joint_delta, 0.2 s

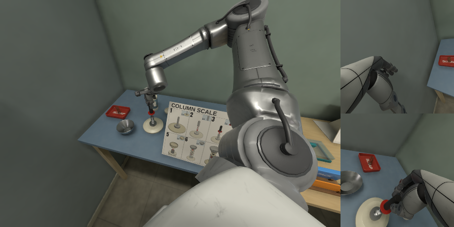R joints 106 76 -112 116 -117 56 -92, 584 -287 186, 0 1 -100, 97 -25 0, 15, tips 16 35 134, 26 66 135, 7 65 135, -11 47 60. L joints 89 63 -47 112 77 -99 65, 643 206 473, 0 0 -100, -100 0 0, 104, tips 9 10 133, 25 -112 135, 6 -113 135, -11 -113 131. Torso joints 760. Base. Head -39 44. Camera 119 -53 612, 55 -46 -70, -64 -77 0

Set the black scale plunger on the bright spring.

R484491501502479498520486t500515495i499491497m500494498r500499500 B500500500
